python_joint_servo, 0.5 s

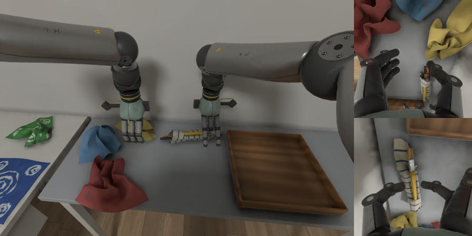R joints 111 1 -130 61 -65 37 -38, 654 -65 67, -1 0 -100, -99 -16 1, 30, tips 0 -25 129, 23 103 129, 0 23 131, -23 102 130. L joints 123 27 -126 96 -68 26 -24, 566 188 107, 0 0 -100, 100 2 0, 60, tips 0 40 145, 23 -37 147, 0 -38 146, -23 -38 147. Torso joints 617. Base. Camera 140 8 552, 75 7 -66, 9 -100 0
right.servo_j([1.946, 0.013, -2.265, 1.064, -1.133, 0.653, -0.665])
right.gripper.move(0.030)
right.move_thumb(0.000, -0.025, 0.129)
right.move_index(0.023, 0.103, 0.129)
right.move_middle(0.000, 0.023, 0.131)
right.move_ring(-0.023, 0.102, 0.130)
left.servo_j([2.145, 0.477, -2.191, 1.670, -1.193, 0.462, -0.426])
left.gripper.move(0.060)
left.move_thumb(0.000, 0.040, 0.145)
left.move_index(0.023, -0.037, 0.147)
left.move_middle(0.000, -0.038, 0.146)
left.move_ring(-0.023, -0.038, 0.147)
torso.move(0.617)
base.move(0.000, 0.000, 0.000)

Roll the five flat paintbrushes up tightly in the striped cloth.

right.servo_j([1.935, 0.014, -2.267, 1.063, -1.125, 0.645, -0.665])
right.move_thumb(0.000, -0.024, 0.129)
right.move_ring(-0.023, 0.103, 0.129)
left.move_index(0.023, -0.038, 0.147)
